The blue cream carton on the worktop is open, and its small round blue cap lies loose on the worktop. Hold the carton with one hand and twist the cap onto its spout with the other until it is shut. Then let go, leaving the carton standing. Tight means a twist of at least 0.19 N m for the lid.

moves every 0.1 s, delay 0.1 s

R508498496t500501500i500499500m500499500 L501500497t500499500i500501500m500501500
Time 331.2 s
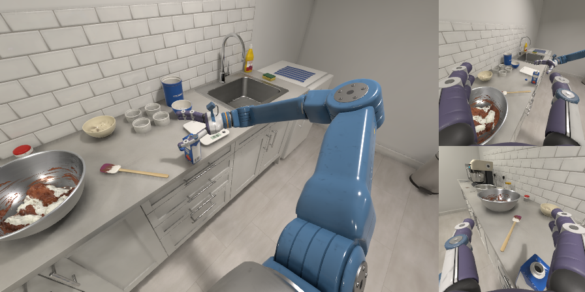C542 R466596378402513487485486598126t500425646i512574647m488574647e577549331 L378545291528509595596504471126t500575645i512426647m488426647e409512169

R512500500498502496500t500512500i500488500m500488500 L502506501500500500500t500488500i500512500m500512500
R512501500497504492500 L509518509499502500500
R512502499496507488500t500511499i500489499m500489499 L514531518499504500500t500489500i500511500m500511500
R514505498496509485500t500507499i500490499m500490499 L516538523499505500500t500493499i500511499m500511499
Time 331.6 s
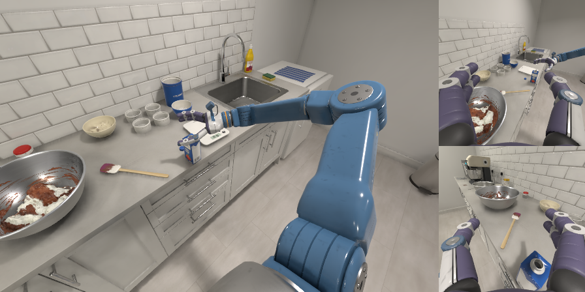C542 R467598379402519490488490599110t500436646i512562647m488562647e579551331 L380550294530510595595503469110t500564646i512437647m488437647e409512173

R515505498497510483500t500506500i500490500m500490500 L518541525499505500500t500494500i500511500m500511500
R517504498496510483500t500506500i500495500m500495500 L519542524498505500500t500494500i500511500m500511500
R518504497496511483500t500506500i500496500m500496500 L519542524498505500500t500494500i500505500m500505500
R518505496496511483500t500497500i500498500 L518541524499505500500t500493500i500504500m500504500
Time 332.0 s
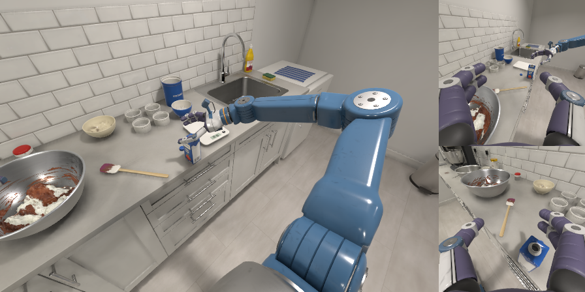C542 R469601382408539502501497600093t500444646i512553647m488553647e585553328 L388567305538512592592503462091t500557646i512449647m488449647e408511192

R518505495496512483500t500501501i500493500m500493500 L518541525499505500500t500501500i500501500m500501500
R518506495496513484500t500503500i500499500m500499500 L518541525499505500500t500499500i500505500m500505500
R518506495497514485500i500497500m500498500 L518541524499505500500t500497500i500501500m500501500
R519506495497514485500i500502500m500502500 L519542525499505500500t500498500i500501500m500501500
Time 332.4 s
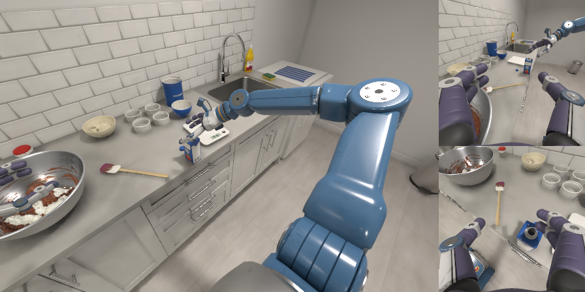C542 R471604384420559514519502598087t500446646i512549647m488549647e584547326 L395585316545513588589502455085t500554646i512453647m488453647e409515215

R518506495497514486500 L519540526499505500500t500493500i500504500m500504500
R517508496497515487500 L521537527499505500500t500499500i500499500m500499500
R517509496496516488500 L523535529499505500500t500498500
R516509497496516489500 L525532532499505500500
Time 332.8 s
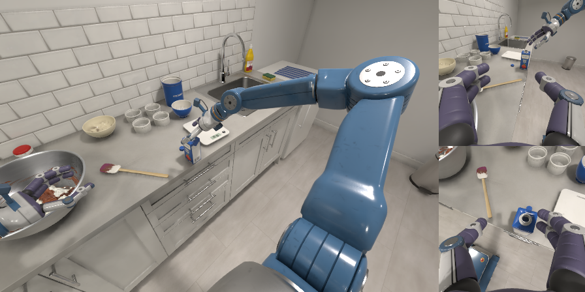C542 R474608386437573526540502591086t500448646i512551647m488551647e578537324 L404601327551515584585501448079t500549646i512454647m488454647e411527235

R516509496496517490500 L526528534499505500500
R515509497496518491500 L527523534498505500500
R514508497496516493500 L524516529499504500500
R512506497497512495500 L519511521499503500500
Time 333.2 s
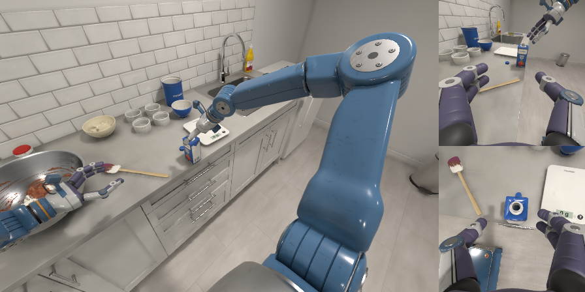C542 R478611387455582535562501579086t500448646i512551647m488551647e570528323 L414613342558517580581500441080t500549646i512452647m488452647e417539250

R510504496498508497500 L511505512
L506501504
R506501495
hold
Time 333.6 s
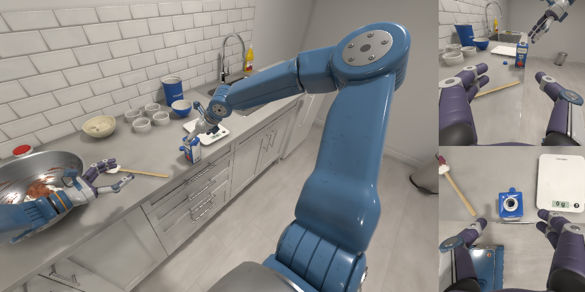C542 R479613388461584537569500573086t500448646i512551647m488551647e565524322 L418616347560517578580500440080t500549646i512452647m488452647e420544254

hold
hold
L502498498
R507500494 L502497497
hold
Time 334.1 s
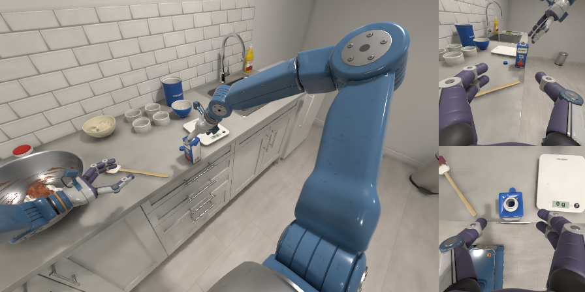C542 R479613388461584537569500573086t500448646i512551647m488551647e565524322 L418616346559517579580500440080t500549646i512452647m488452647e420544254

R507500494
hold
hold
R500513500t500507500i500493500m500493500
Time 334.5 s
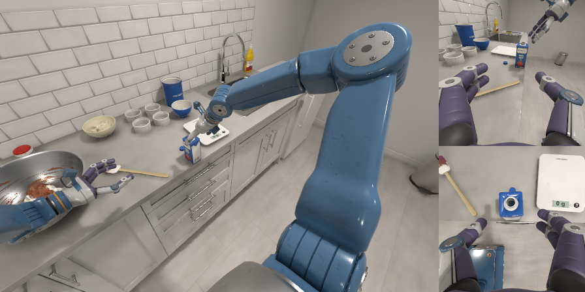C542 R479613388461584537569500573086t500448646i512551647m488551647e565525322 L418615346559517579580500440080t500549646i512452647m488452647e420544254

R494526505499501499500t500512500i500488500m500488500
R490534509i500488500m500488500
R489534509500500500500t500507500i500488500m500488500
R494527505501499500500t500504500i500489500m500489500
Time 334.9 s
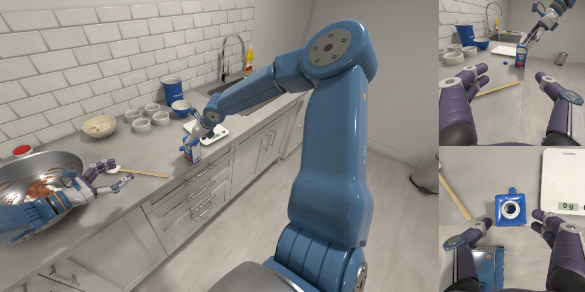C542 R475623392462585536569500572065t500458646i512540647m488540647e554524326 L418615346559517579580500440080t500549646i512452647m488452647e420544254

R499519501t500506500i500495500m500495500
R503509497t500504500i500495500m500495500
Rt500505500
Rt500503499
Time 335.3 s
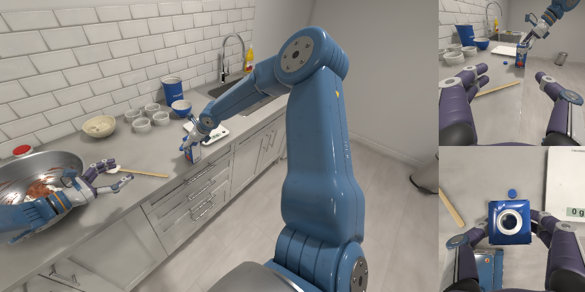C542 R472629395461585536569501572053t500463646i512532647m488532647e544526329 L418615346559517579580500440080t500549646i512452647m488452647e420544254

Rt500507498i500494499m500494499
Rt500512497i500491498m500491498
Ri500491498m500491498
Rt500513498i500490498m500490498
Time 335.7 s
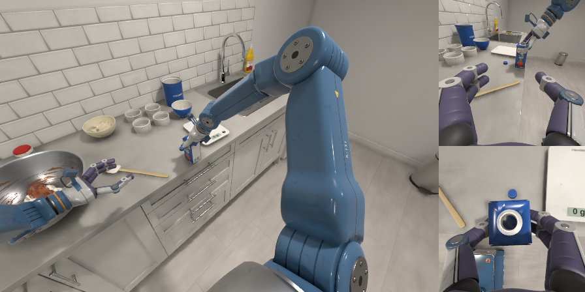C542 R472629395461585536569501572050t500464645i512531646m488531646e544526329 L418615346559517579580500440080t500549646i512452647m488452647e420544254

hold
hold
R507489493
R506476492
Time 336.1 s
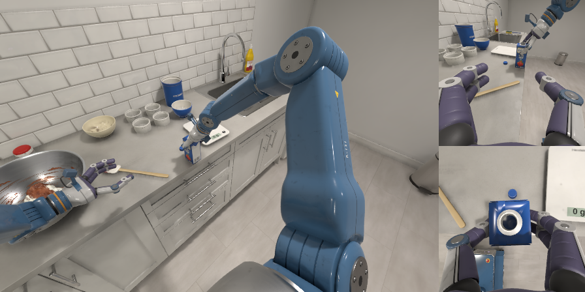C542 R472628395461585536569501572049t500465645i512531646m488531646e544526329 L418615346559517579580500440080t500549646i512452647m488452647e420544254

R498464486
R488461478501498500500
R476470468501497500500
R468485462501497499500
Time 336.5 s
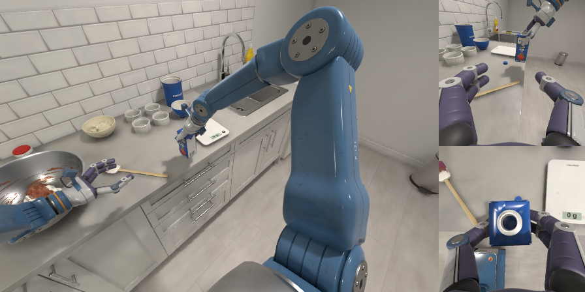C542 R466616391460584536568501573049t500465645i512531646m488531646e543519323 L418615346559517579580500440080t500549646i512452647m488452647e420544254

R463494460500497500500
R460495461500497501500
R459495460501497501500 L503498498
R459494460501497501500
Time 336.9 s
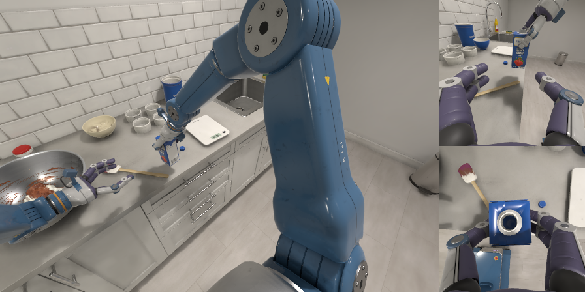C542 R447613374459584535565499576049t500465645i512531646m488531646e518509306 L418616346559517579580499440080t500549646i512452647m488452647e420544254

R460493459500497501500
R459494458499496500500
R465495464499496501500
R473496472499497501500
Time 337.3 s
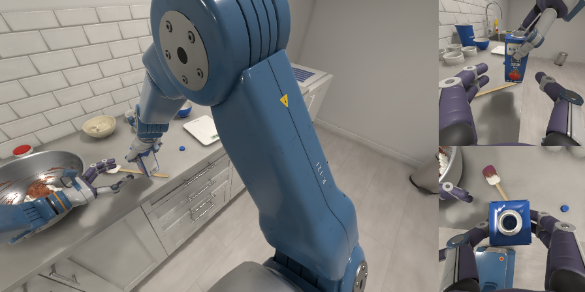C542 R432611361459585534562498578049t500465645i512531646m488531646e502508292 L418615346559517579580500440080t500549646i512452647m488452647e420544254

R486497483
hold
hold
R502499496499499501500
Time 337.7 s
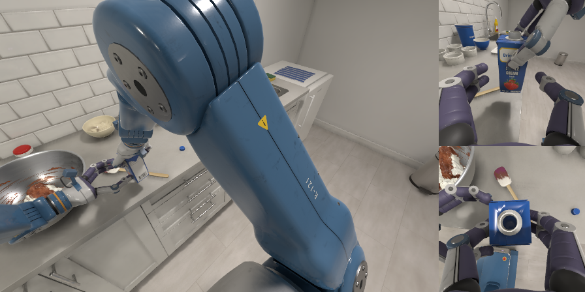C542 R426610356458585533561499579049t500465645i512531646m488531646e495510284 L418615346559517579580500440080t500549646i512452647m488452647e420544254

hold
hold
hold
hold
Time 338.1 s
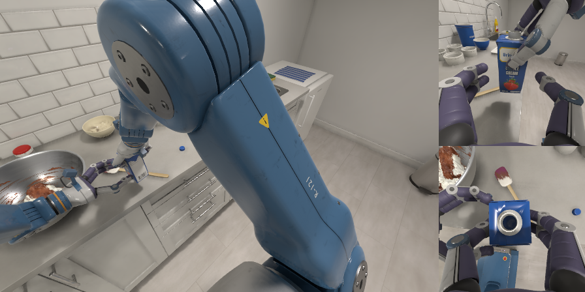C542 R426610356458585532561500579049t500465645i512531646m488531646e496510284 L418615346559517579580500440080t500549646i512452647m488452647e420544254

L504498498
hold
hold
L503498498
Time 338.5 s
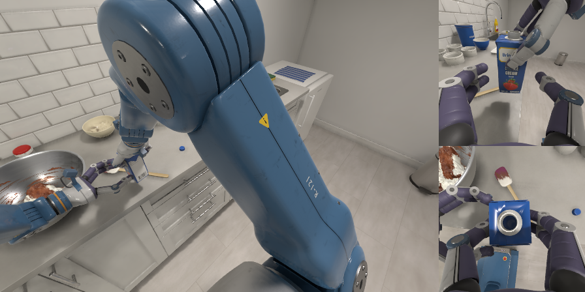C542 R426610356458585532561500580049t500465645i512531646m488531646e495510284 L418615346559517579580500440080t500549646i512452647m488452647e420543254

hold
hold
L509499506t500488500i500512500m500512500
L514500514
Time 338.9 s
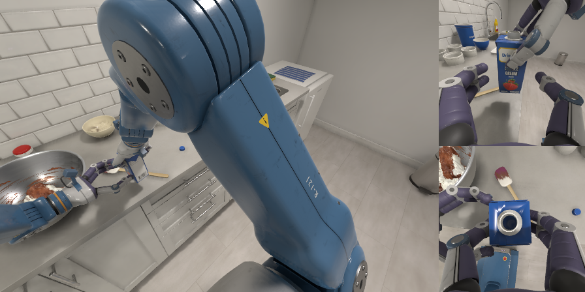C542 R426610356458585532561500580049t500465645i512531646m488531646e496510284 L418615346559517579580500440080t500549646i512452647m488452647e421543254

L517502518i500512500m500512500
L517502517t500490500i500510500m500510500
L515500513t500497499i500503499m500503499
L511499509t500492498i500506499m500506499
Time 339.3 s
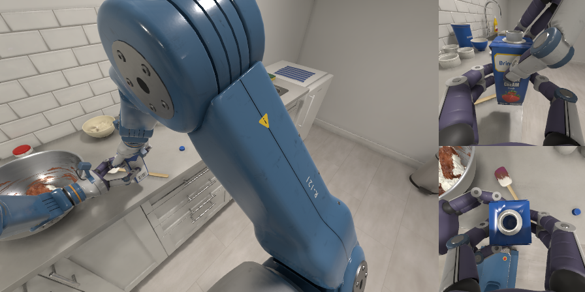C542 R426610356458585532561500580049t500465645i512531646m488531646e495510284 L424616354559517579580500440053t500536646i512466647m488466647e425547257

L508499504t500487497i500510498m500510498
Lt500486497i500511498m500511498
Lt500485497i500513498m500513498
Lt500485497m500513498
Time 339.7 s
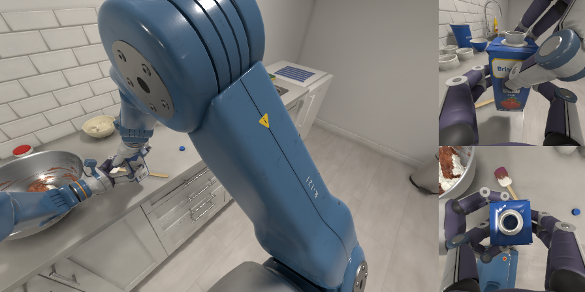C542 R426610356458585533561499580049t500466645i512532647m488532646e496510284 L426617356559517579580500440050t500534645i512467646m488467646e427548259

hold
hold
hold
Rt500505499i500494499m500494499
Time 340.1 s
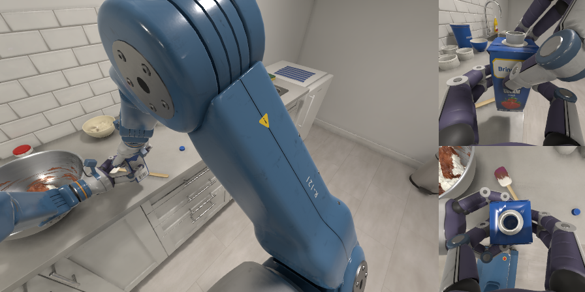C542 R426610356458585533561499580050t500466645i512532647m488532647e496510284 L426617356559517579580500440049t500534645i512468646m488467646e427548259

Rt500501500i500499500m500499500
Rt500498500i500502500m500502500
R502498495t500496500i500504500m500504500
R503490494499501500500t500492500i500509500m500508500
